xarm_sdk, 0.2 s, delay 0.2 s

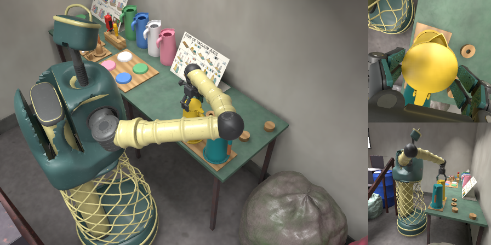R 573 -48 270, 0 1 -100, 97 24 0, 95. Base. Camera -87 -1253 1665, 30 59 -75, 89 -46 -1
arm.set_servo_cartesian([572.5, -48.5, 270.5, -179.9, -0.5, 103.9])
arm.set_gripper_position(719)
base.move(0.0, 0.0, 0.0)

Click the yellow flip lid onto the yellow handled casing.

arm.set_servo_cartesian([572.8, -49.2, 269.3, -180.0, -0.5, 103.9])
arm.set_gripper_position(803)
base.move(-0.1, 0.0, 0.0)
